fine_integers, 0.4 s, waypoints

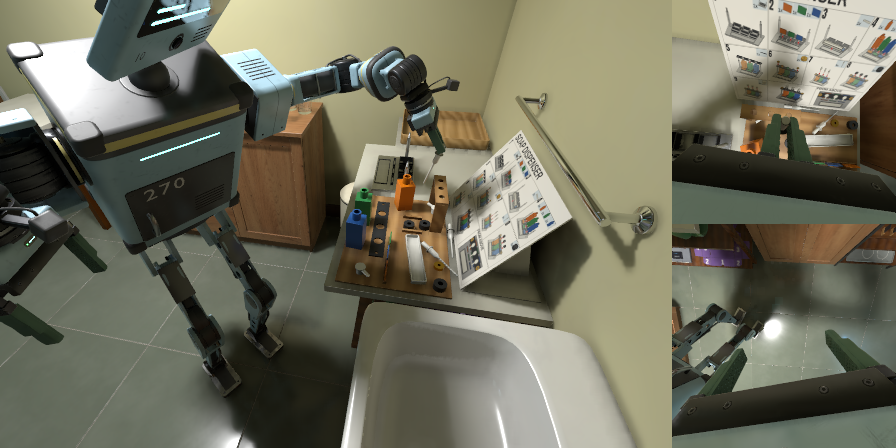R 363 -274 296, 10 12 -99, 75 -66 -1, 110. L 474 547 266, 46 27 -84, 45 -89 -4, 11. Base. Camera 823 -210 657, -54 54 -64, 72 70 -1
36288,-27357,29610,-27877,-12654,-2193,11000,47388,54650,26566,-27886,-6508,-7984,1060,0,0,0

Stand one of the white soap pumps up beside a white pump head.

36354,-27324,29573,-27979,-12562,-2126,11000,46672,60650,28585,-26001,-7387,-11019,715,-5,-6,-1
